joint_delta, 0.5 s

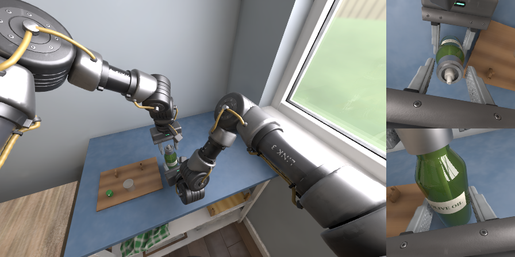R joints 92 -11 -144 106 -24 -81 -14, 545 41 40, 87 36 -34, 38 -92 0, 55. L joints 119 -4 -135 90 -43 29 -158, 543 41 139, 0 0 -100, -30 95 0, 51. Torso joints 702. Camera 134 -10 605, 75 -9 -66, -12 -99 0

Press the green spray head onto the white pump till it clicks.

R498501504498498500497490 L547588537535470585575495
